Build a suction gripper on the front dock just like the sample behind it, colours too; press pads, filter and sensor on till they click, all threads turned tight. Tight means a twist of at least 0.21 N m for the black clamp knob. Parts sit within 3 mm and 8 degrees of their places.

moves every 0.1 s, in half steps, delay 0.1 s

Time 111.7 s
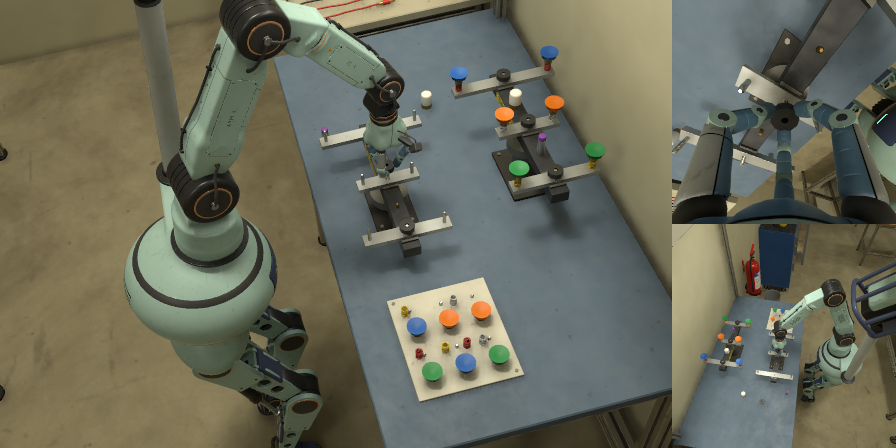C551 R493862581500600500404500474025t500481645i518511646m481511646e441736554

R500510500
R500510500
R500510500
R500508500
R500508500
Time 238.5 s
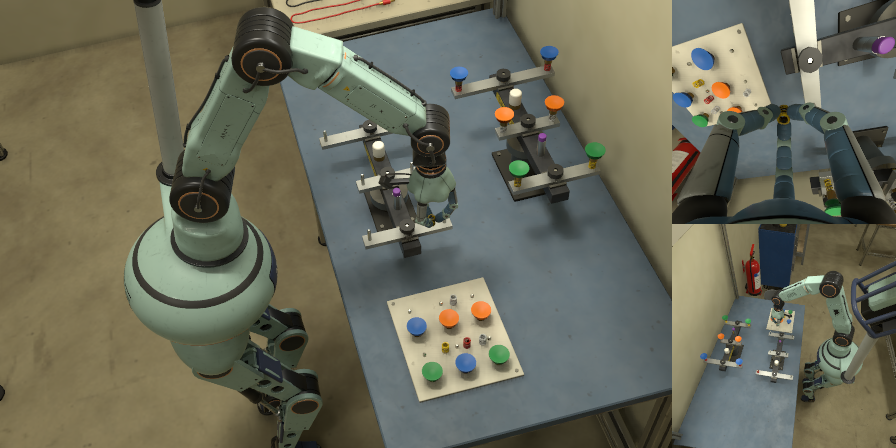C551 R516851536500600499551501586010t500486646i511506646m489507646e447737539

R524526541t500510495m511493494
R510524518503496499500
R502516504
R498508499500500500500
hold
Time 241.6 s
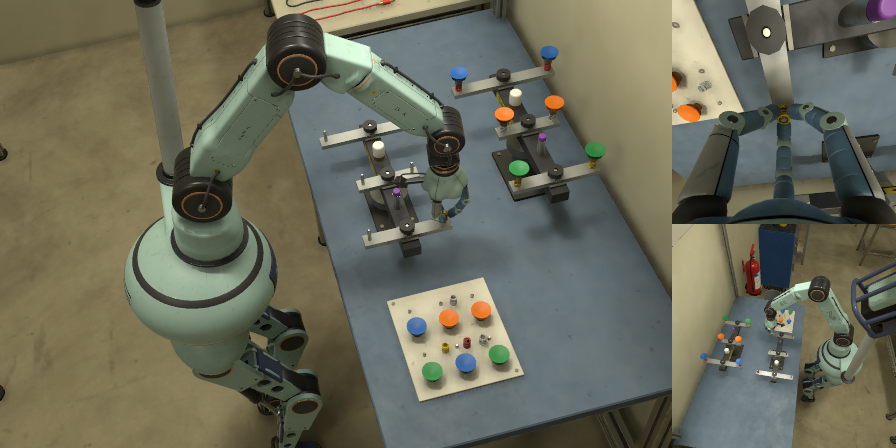C551 R522865547500600501546499589010t500487646i511506647m489506646e458745543

R500508500
hold
hold
hold
Rt500505497i495496497m505496497
Rt500499500i499500500m501500500
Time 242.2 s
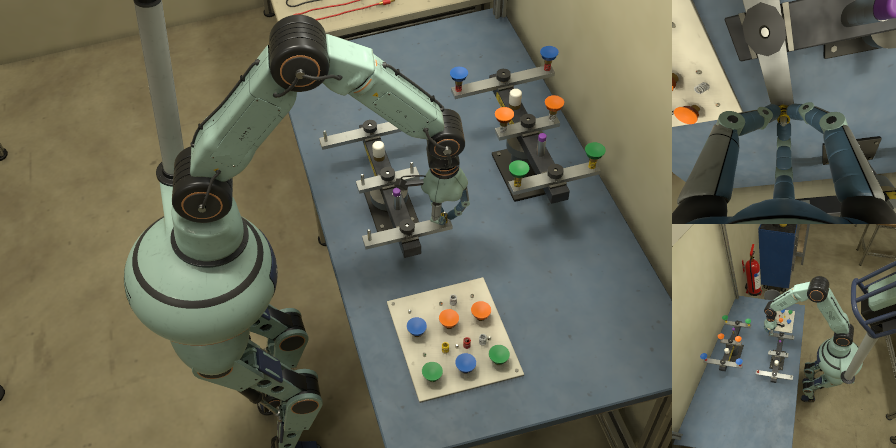C551 R522867547500600501546499589010t500487646i511506647m489506646e459746543

Rt500498500i502501500m498501500
Rt500496500i504502500m497502500
Rt500491500i509505500m492505500
Ri508505500
Rt500496500i505503500m495503500
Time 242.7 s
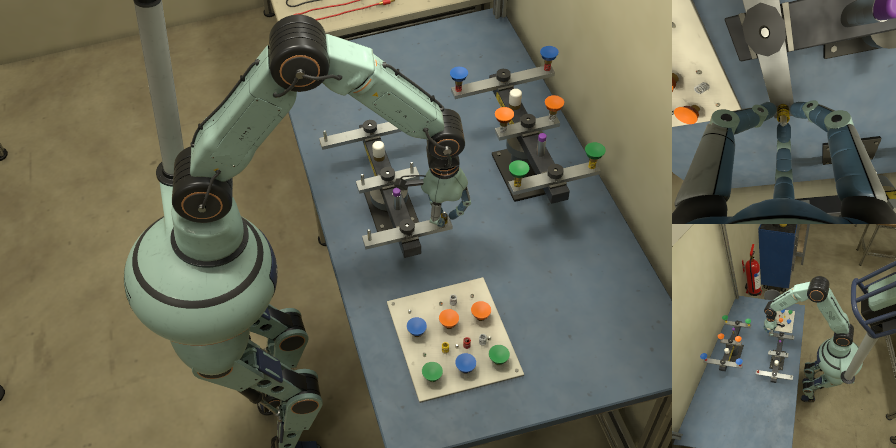C551 R522867547500600501546499589024t500479647i517509647m483509647e459746543

hold
hold
hold
R500488500
R500466500
R499454480500494500500
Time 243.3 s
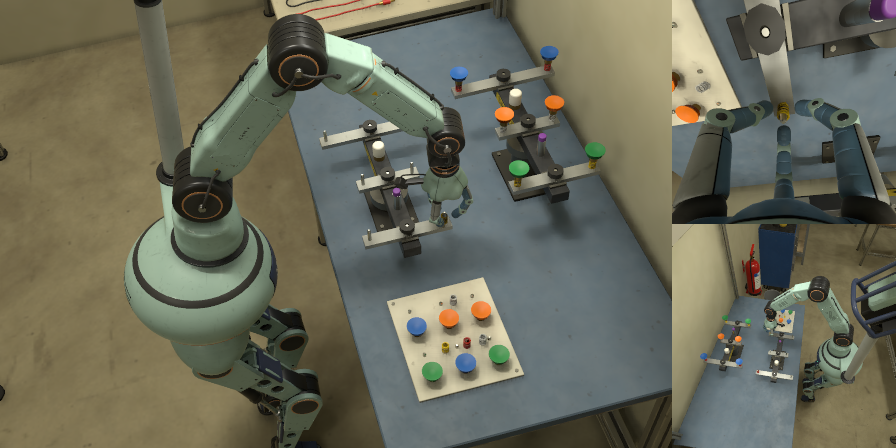C551 R522865547500600501546499589030t500477647i520511647m480511647e459745543

R496458443500484500500
R493470407500478500500
R492486383499474502500
R491498373499470502500
R490506370498470499500
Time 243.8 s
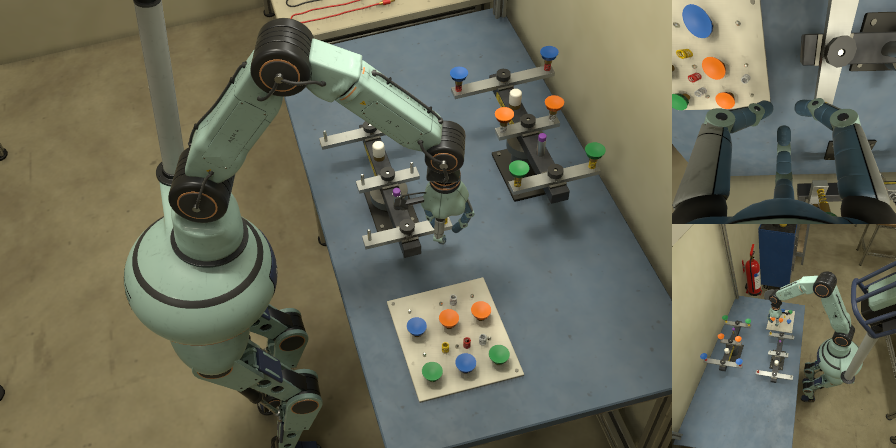C551 R521857526500600502529498596030t500477646i520511647m480511647e453741536

R490512368498470499500
R490518370497470501500
R491530373497470501500
R491544380497470501500
R492560402497472501500
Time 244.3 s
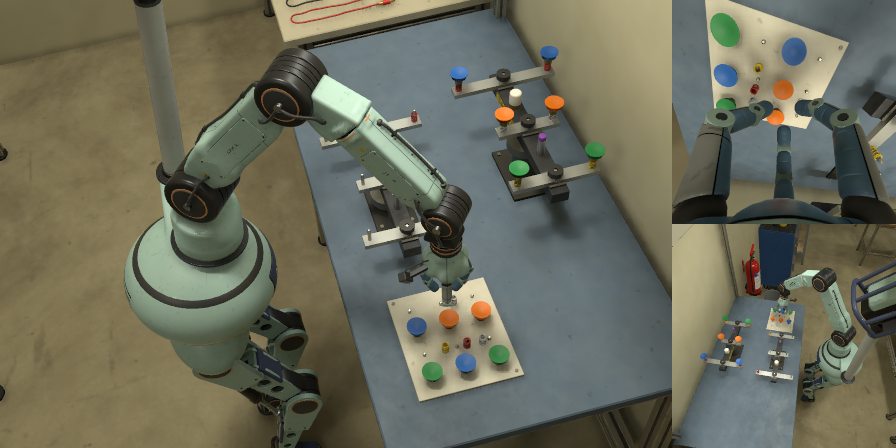C551 R518862491500600502501498600030t500477646i520511647m480511647e457745521

R495572437498476499500
R498566470498484499500
R501544491498492499500
R501522498
R499508502
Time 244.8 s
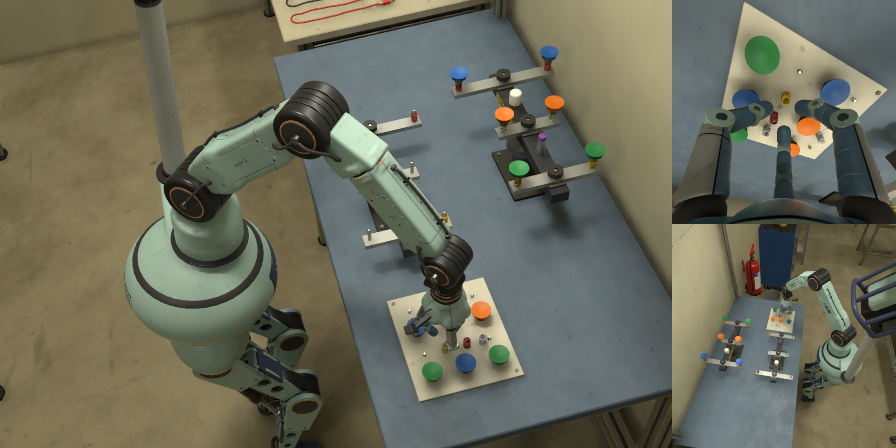C551 R518877479500600501485499599030t500477646i520511647m480511647e464755511

hold
hold
hold
hold
R502512501
R502524504
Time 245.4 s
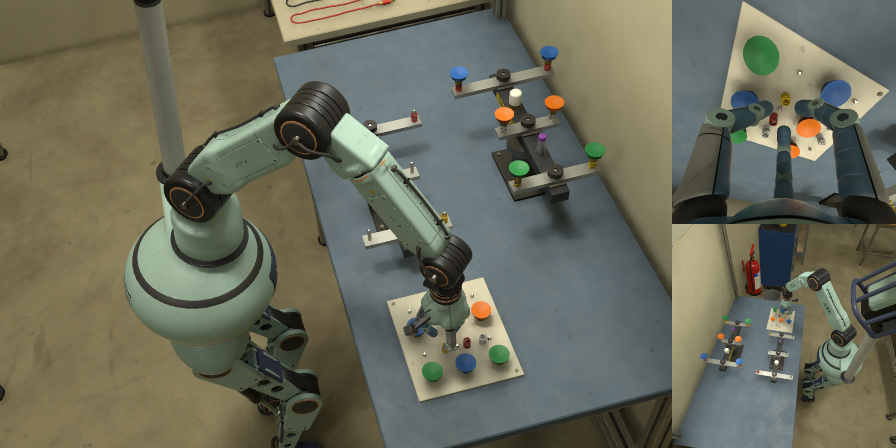C551 R517877479500600501485499599030t500477646i520511647m480511647e464755511

R503536507498500499500
R501540506
R501536503
R500528500
R500520500
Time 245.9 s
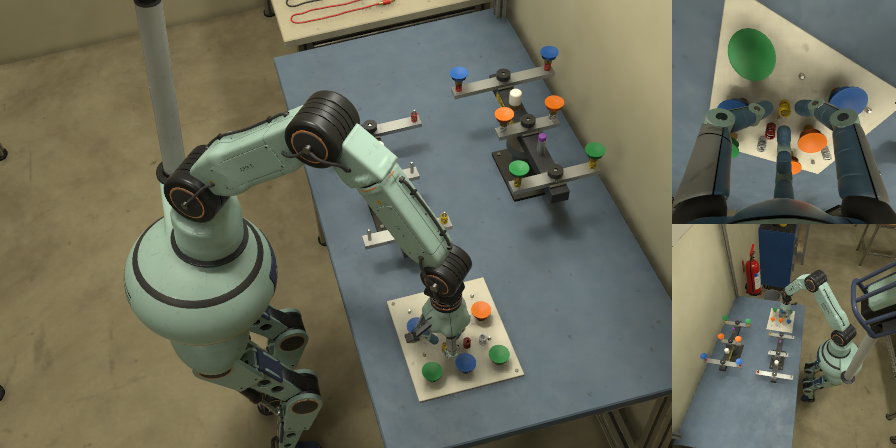C551 R518887480500600500485500599030t500477646i520511647m480511647e468760510

R500512500
R500506500
hold
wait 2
Rt500505500i495497500m505497500
hold
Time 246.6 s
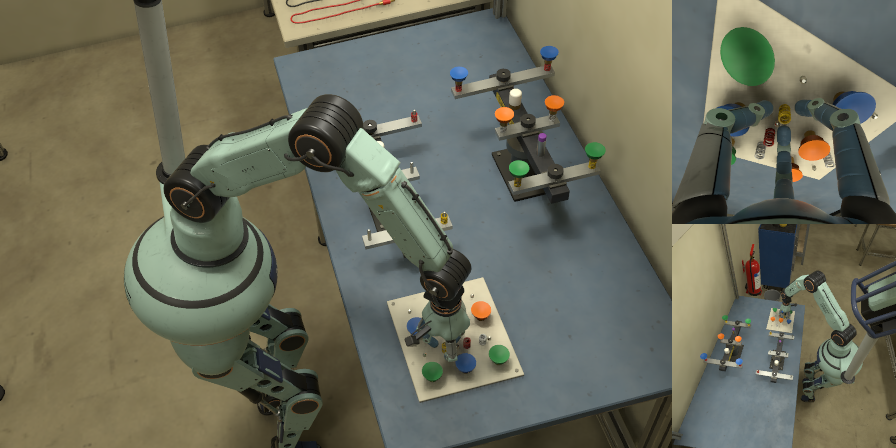C551 R518889480501600500485500599030t500477646i520511647m480511647e470761509

Rt500505500i495497500m505497500
Rt500505500i494497500m505497500
Rt500505500i495497500m505497500
Rt500505500i494497500m505497500
Rt500505500i496498499m505497499
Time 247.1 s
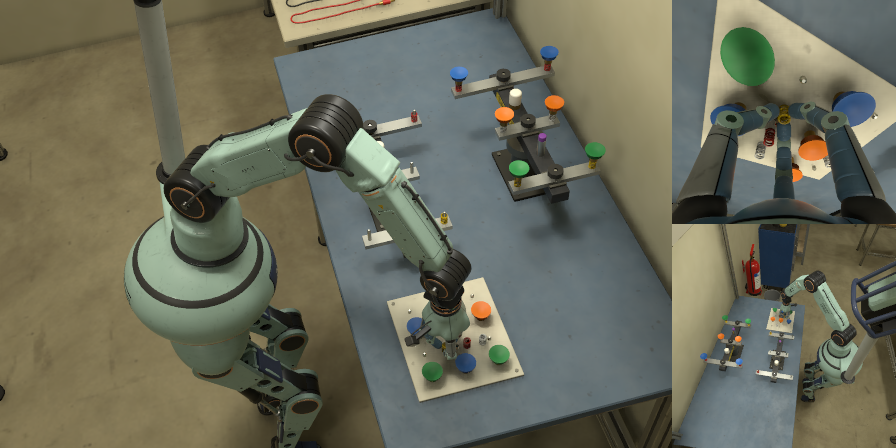C551 R518889480501600500485500599013t500485647i513507647m487507647e470761509

Rt500503498i494497497m505497497
Rt500506496i490494494m510495494
Rt500509494i486492491m513492491
R500488500500502500500m513493492
R500468500
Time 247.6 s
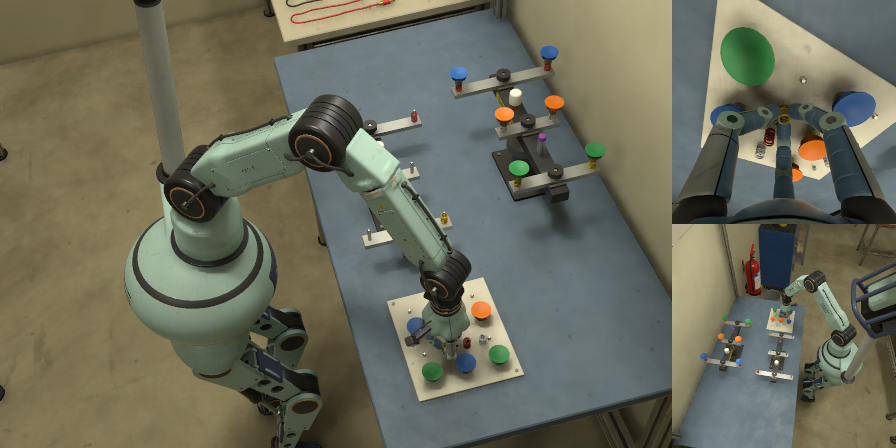C551 R518889480500600500485500599010t500487646i511506647m489506646e470761509

R497444505500508500500t500509496i487494493m512494493
R492422512500516500500
R486408526500522500500
R473404547501526503500
R461412565501528503500
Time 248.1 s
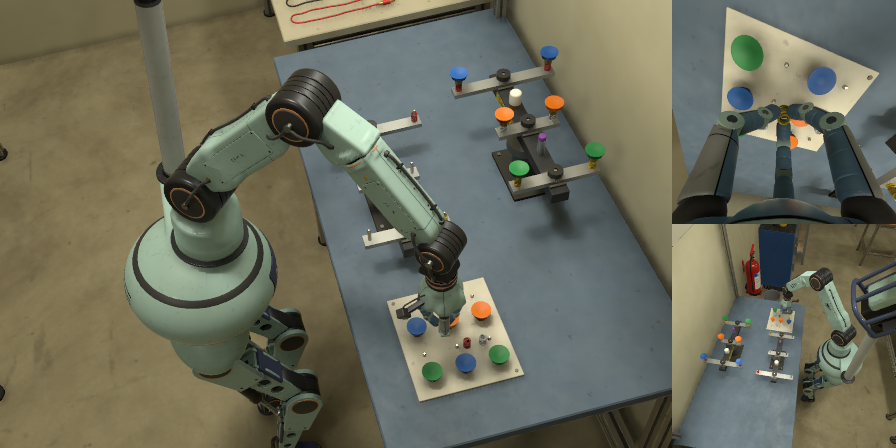C551 R515870484501600500499500600010t500487646i511506647m489506646e461751515

R449426579502528501500
R442442591502528501500
R439456599502528501500
R437470602501528503500
R436478604501528503500
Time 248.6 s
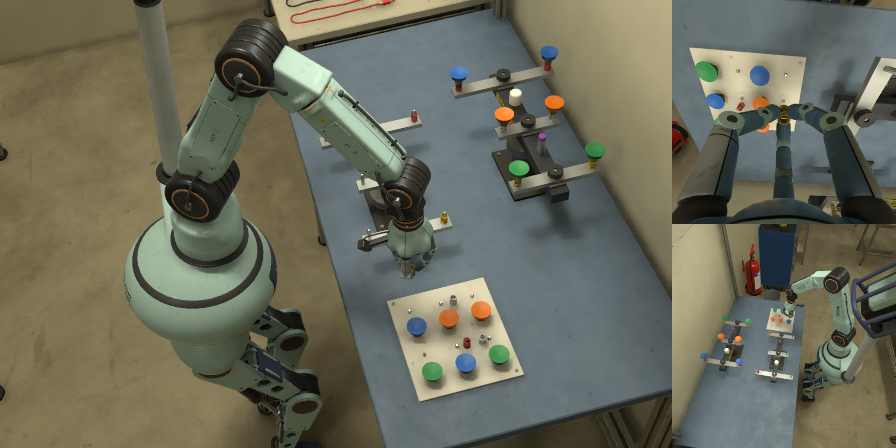C551 R500853508501600500525500597010t500487646i511506647m489506646e442735530

R435486606502528501500
R434492607502528501500
R441504593503524502500
R455518571503520502500
R471526545502516501500
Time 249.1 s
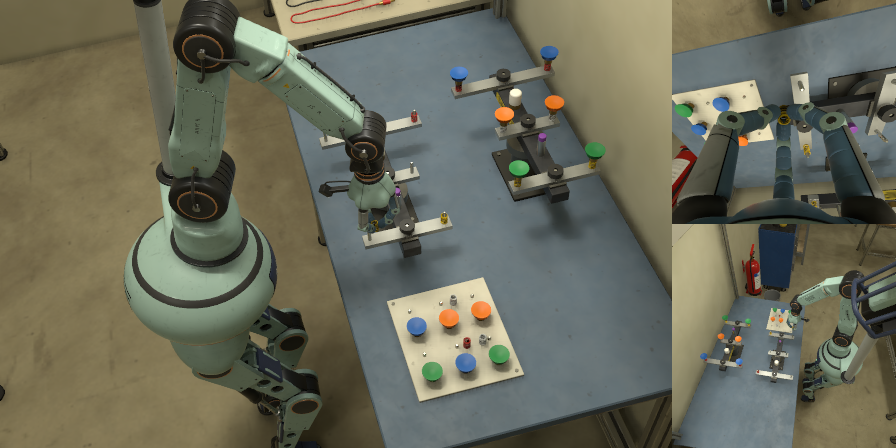C551 R483851534500600499548500588010t500487646i511506647m489506646e423728539

R489526521
R497518505
hold
hold
R499500502
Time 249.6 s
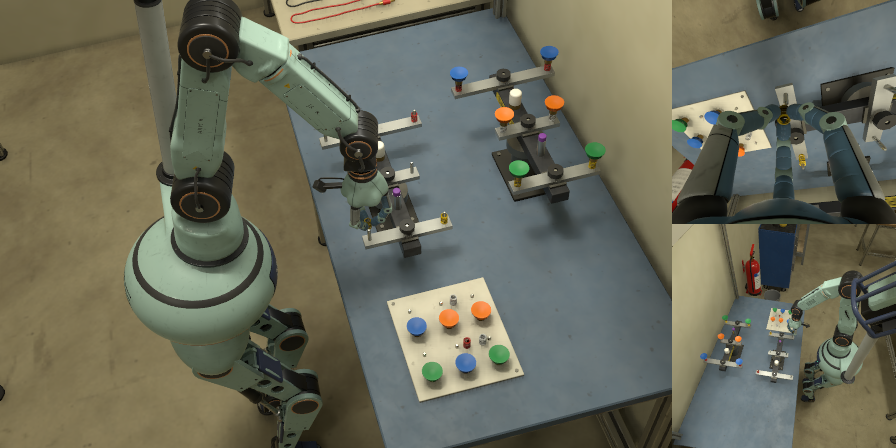C551 R481856538500600500553500585010t500487646i511506647m489506646e424728540

hold
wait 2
R500502500
R501506503503500499500i488493493
R500510504
R501510503
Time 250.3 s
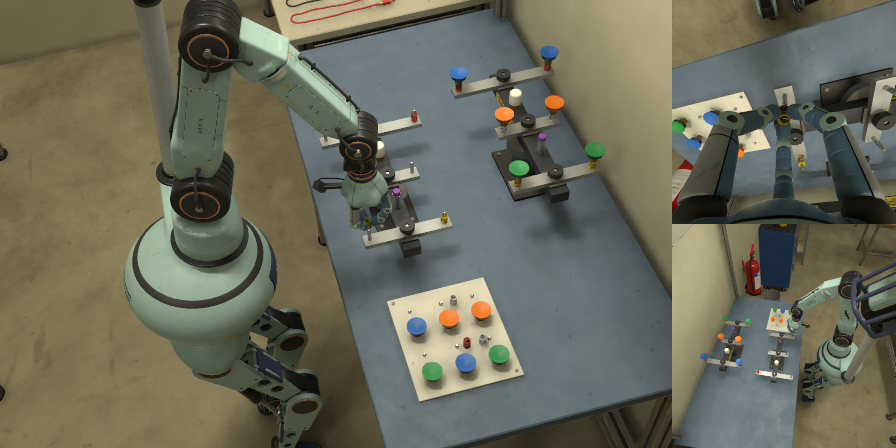C551 R481857538500600501553500585010t500487646i511506647m489506646e425729540

R500510500
R500510500
R500512500
R500512500
R500510500
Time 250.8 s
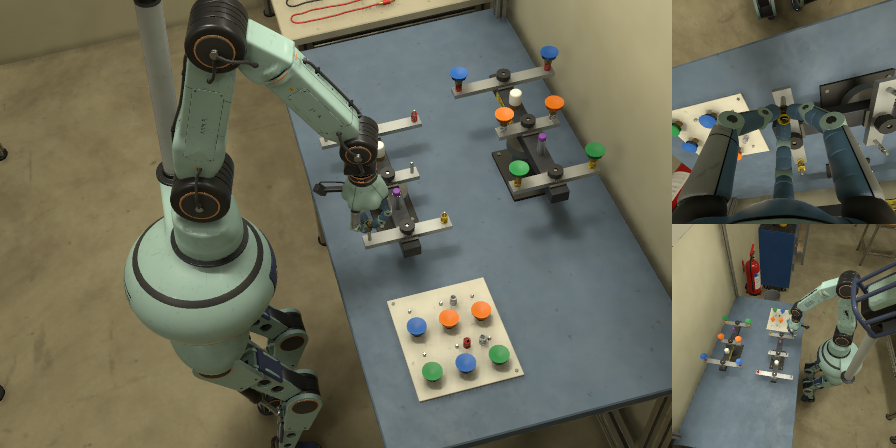C551 R481859538500600501553499585010t500487646i511506647m489506646e427729540

R500510500
R500510500
R500510500
R500512500
R500512500m512495494
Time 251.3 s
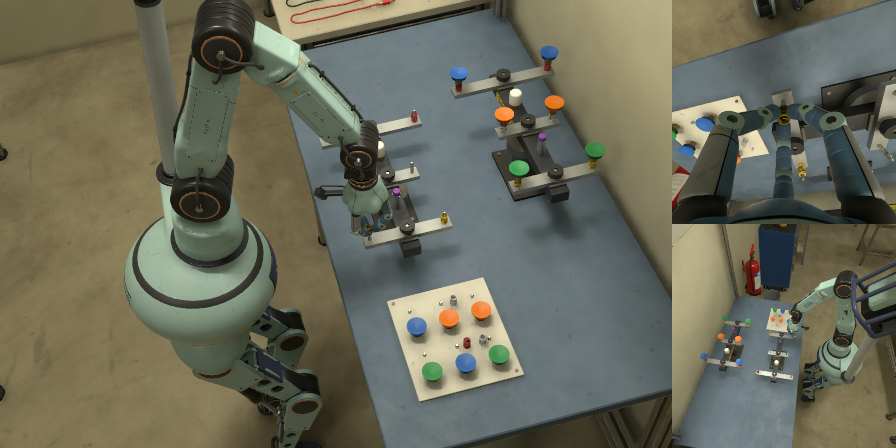C551 R481862538500600501553499585010t500487646i511506647m489506646e430730540

R500510500
R500510500
R500510500
R500512500
R500512500
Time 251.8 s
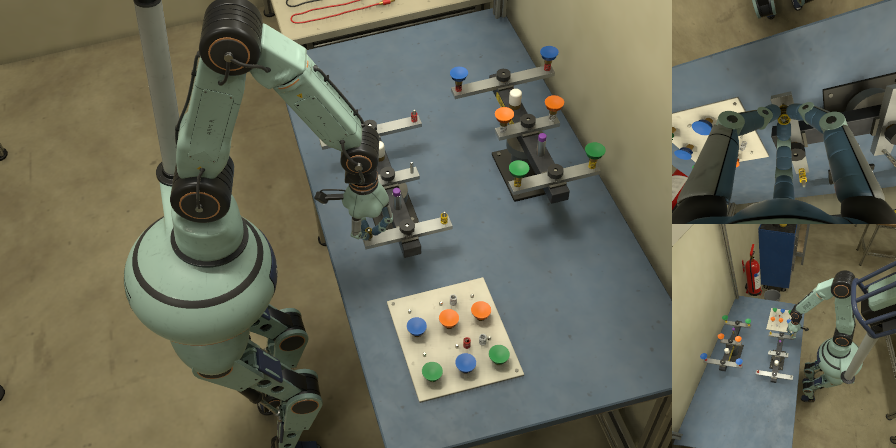C551 R481865538500600501553499585010t500487646i511506647m489506646e433731540

R500510500
R500508500
hold
hold
Rt500507497i490495494m509495495
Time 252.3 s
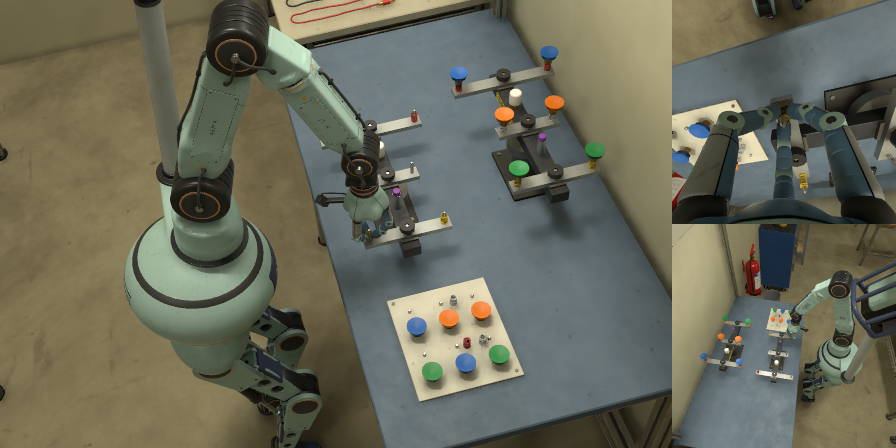C551 R481868538500600501553499585010t500487646i511506647m489506646e435732540

Rt500502499i497498498m503498498
Rt500499500i501500500m499501500
Rt500497500i503501500m497502500
Rt500495500i504502500m496503500
Rt500490500i509506500m492505500
Rt500493500i506505500m494504500
Rm496502500
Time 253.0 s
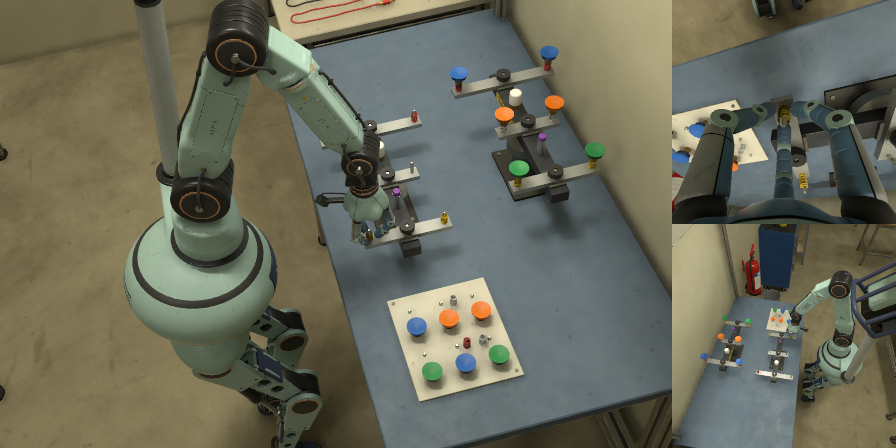C551 R481868538500600501553499585025t500479646i518509647m483510646e435732540

Ri501501500
hold
R500496500
R500478500
R502462497500502500500
R518454476500512500500
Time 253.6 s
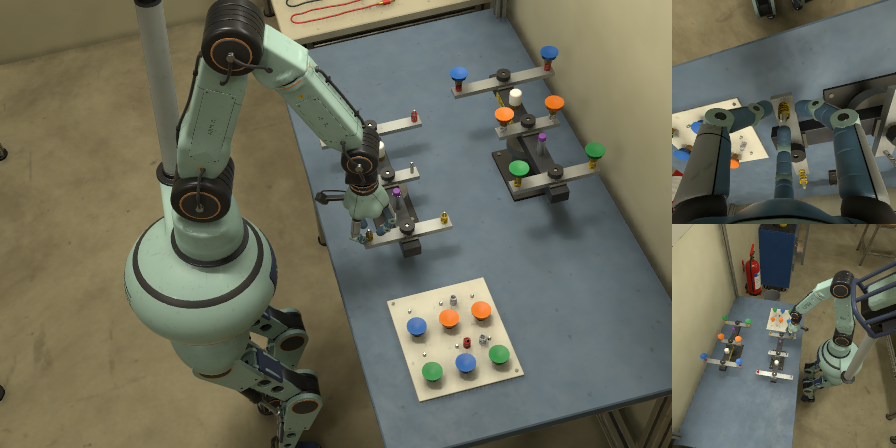C551 R481865538500600501553499585030t500477646i520511647m480511646e433731540

R538456451500522500500
R560474429500530500500
R572490413500536500500
R577500409500538500500
R577504406499538502500
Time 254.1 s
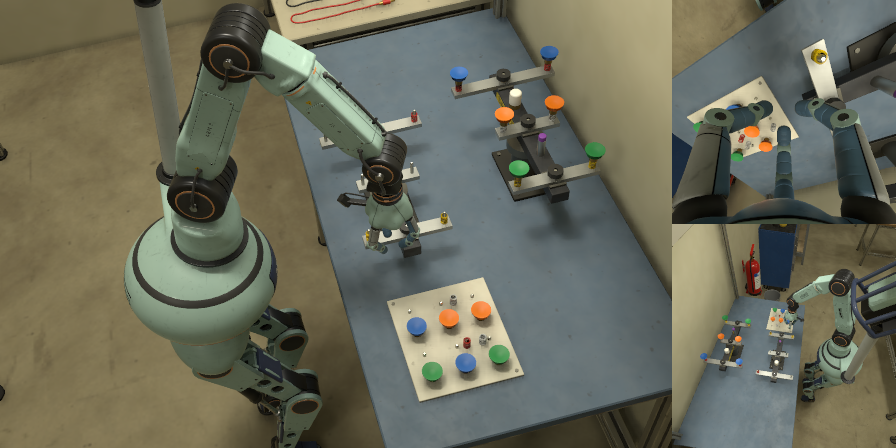C551 R495857522500600502572498569030t500477646i520511647m480511646e435732536

R578508405497538501500
R578510405498538499500
R575516408498536499500
R573524412498536499500
R571540415498538499500
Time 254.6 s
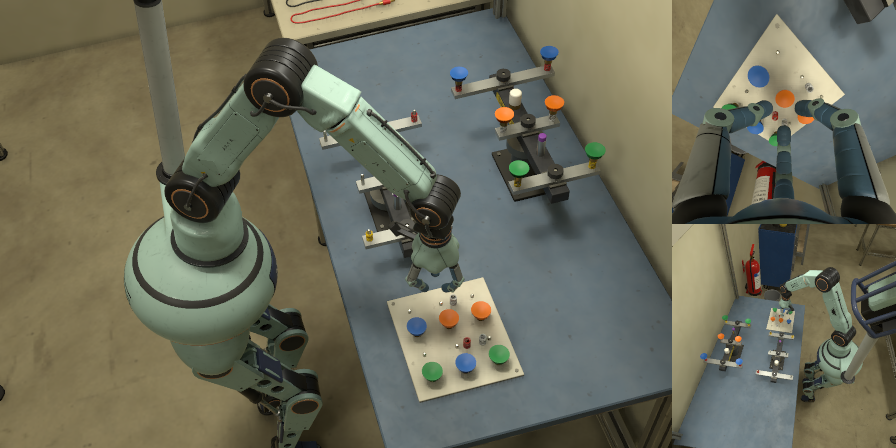C551 R516859497499600502592500540030t500477646i520511647m480511646e453742524

R566556423498536499500
R546568446497532498500
R526568471497526498500
R509550489498514499500
R501530498
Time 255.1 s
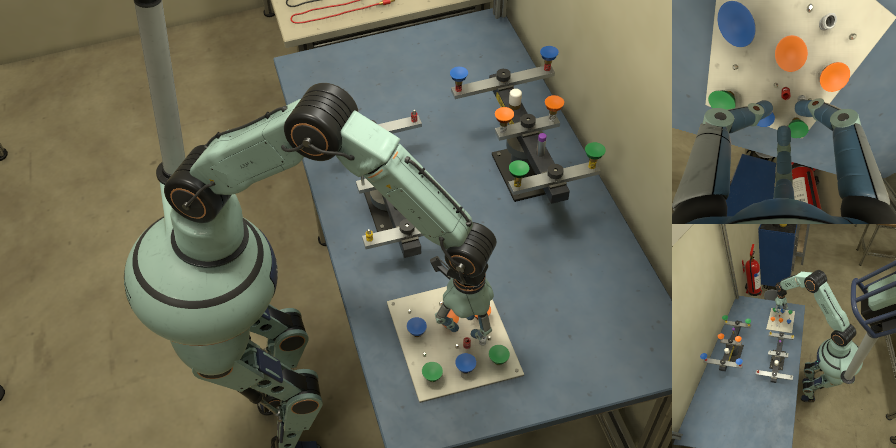C551 R528875482499600501599500512030t500477646i520511647m480511647e468758513

R500512500499502497500
hold
hold
hold
hold
R501514503
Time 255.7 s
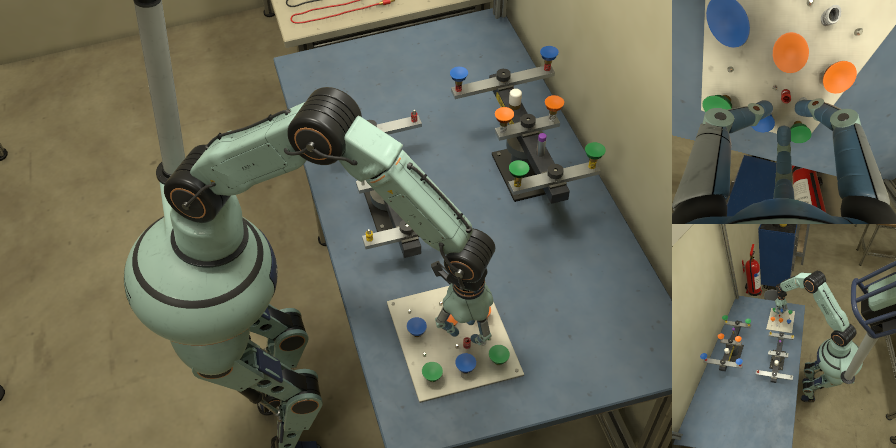C551 R528877482501600501599499511030t500477646i520511647m480511647e469760512

R501526506498498499500
R501536506
R501542503
R499538502
R500528500
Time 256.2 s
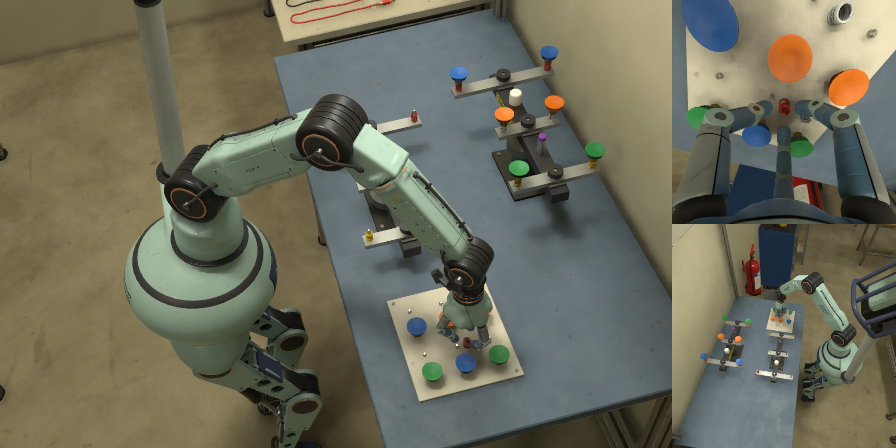C551 R529886482501600500599499512030t500477646i520511647m480511647e472763511

R500518500
R500512500
R502506501
hold
R500500500
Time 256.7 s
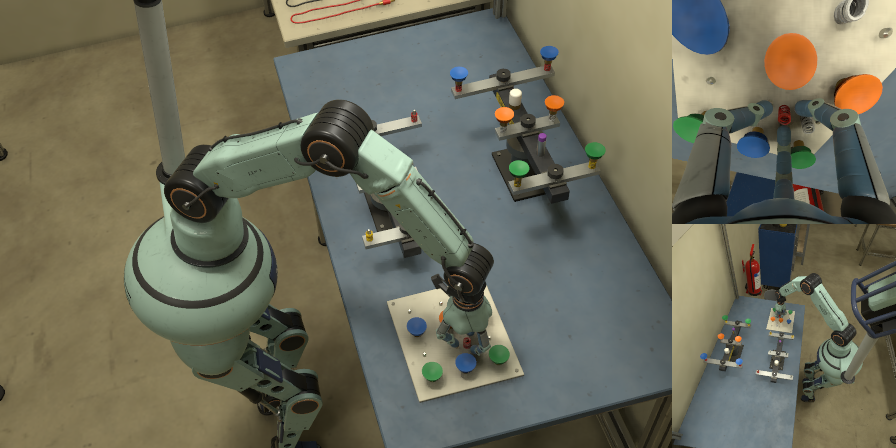C551 R529889482501600500599499512030t500477646i520511647m480511647e474766511

hold
Rt500504500i495497500m504498500
hold
Rt500504500i495497500m504498500
Rt500504501i495497500m504497500
Rt500504501i495497500m504497500
Rt500505500i495497500m504497500
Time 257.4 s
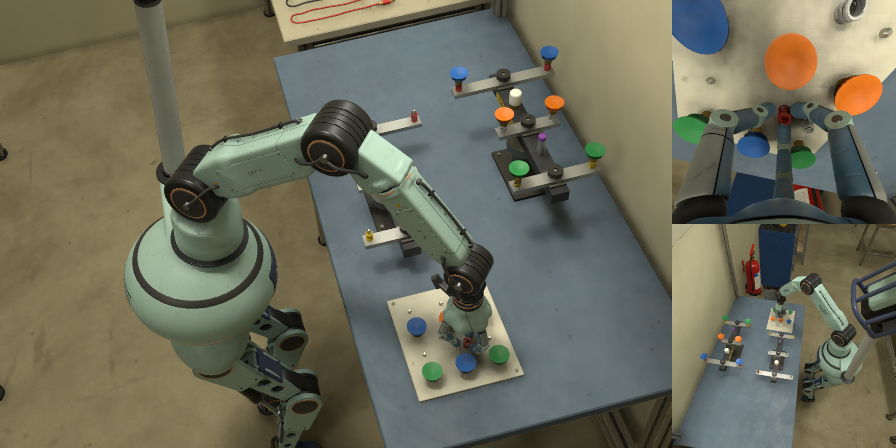C551 R529889482501600500599499512020t500481646i515508647m484509647e474766511

Rt500506500i495497500m505498500
Rt500506500i499499500m503499500
Rt500503498i495497497m505497497
Rt500506496i489494493m509494494
R500498500t500509494i485492491m513492492
